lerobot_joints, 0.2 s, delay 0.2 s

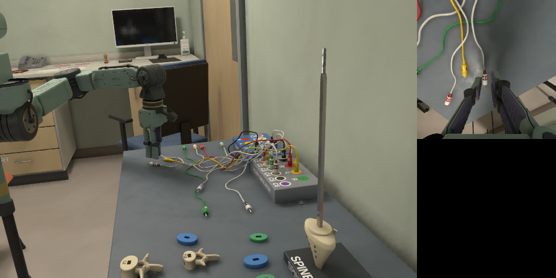R joints -79 96 81 122 -100 -98 173, 599 128 814, -6 3 -100, -60 -80 1, 19. Torso joints 568. Base. Camera 608 -1082 1221, 13 94 -30, 99 -16 -6
{"j1.pos": -78.7, "j2.pos": 95.8, "j3.pos": 81.4, "j4.pos": 121.9, "j5.pos": -100.3, "j6.pos": -97.8, "j7.pos": 172.5, "grip.pos": 16, "t1.pos": 567.8, "forward.pos": 0.0, "left.pos": 0.0, "turn_left.pos": 0.0}

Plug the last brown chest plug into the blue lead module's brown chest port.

{"j1.pos": -78.2, "j2.pos": 95.2, "j3.pos": 82.9, "j4.pos": 121.6, "j5.pos": -98.8, "j6.pos": -97.5, "j7.pos": 172.2, "grip.pos": 16, "t1.pos": 567.7, "forward.pos": 0.0, "left.pos": 0.1, "turn_left.pos": 0.0}
